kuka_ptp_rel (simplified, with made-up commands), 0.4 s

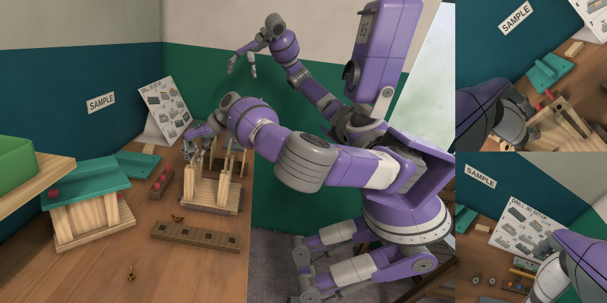R joints 151 54 -69 90 -103 109 -135, 528 -303 365, 0 0 -100, 97 -26 0, 96, tips 15 -12 123, 21 106 124, 4 106 125, -13 107 122. L joints 137 34 -94 97 65 -74 63, 625 91 139, 4 4 -100, -100 6 -4, 3, tips 15 -36 124, 24 -55 125, 5 -53 125, -10 -43 56. Torso joints 311. Base. Camera 472 753 516, 6 -89 -45, -99 -12 11

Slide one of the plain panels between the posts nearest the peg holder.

R: PTP_REL {A1 -0.18, A2 -0.02, A3 -0.08, A4 -0.01, A5 -0.06, A6 -0.15, A7 0.02}
L: PTP_REL {A1 -1.19, A2 0.16, A3 -1.64, A4 0.68, A5 -1.65, A6 1.65, A7 1.56}
L: GRIP(0.0)
SET_torso({t1 0.9})
